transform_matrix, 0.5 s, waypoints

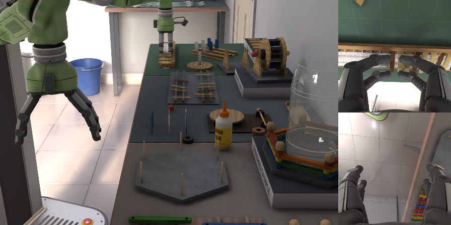R 462 -416 129, 0 0 -100, 89 45 0, 126, tips 18 -74 147, 18 74 147, -18 74 147, -18 -74 147. L 299 590 25, 0 0 -100, 35 -94 0, 13, tips 18 15 130, 18 -14 130, -18 -14 130, -18 15 132. Base. Camera 951 -1078 503, -33 86 -39, 93 35 -1
right matrix: -0.454 0.891 0.001 0.462 0.891 0.454 -0.004 -0.416 -0.004 -0.001 -1.000 0.129; gripper: 0.126; thumb: 0.018 -0.074 0.147; index: 0.018 0.074 0.147; middle: -0.018 0.074 0.147; ring: -0.018 -0.074 0.147
left matrix: 0.935 0.354 -0.001 0.299 0.354 -0.935 0.002 0.590 0.000 -0.002 -1.000 0.025; gripper: 0.013; thumb: 0.018 0.015 0.130; index: 0.018 -0.014 0.130; middle: -0.018 -0.014 0.130; ring: -0.018 0.015 0.132
base: 0.000 0.000 0.000

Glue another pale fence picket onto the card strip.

right matrix: -0.454 0.891 0.002 0.461 0.891 0.454 -0.003 -0.416 -0.004 0.000 -1.000 0.129
left matrix: 0.998 0.061 0.002 0.391 0.061 -0.998 0.000 0.410 0.002 0.000 -1.000 0.059; gripper: 0.012; ring: -0.018 0.015 0.131
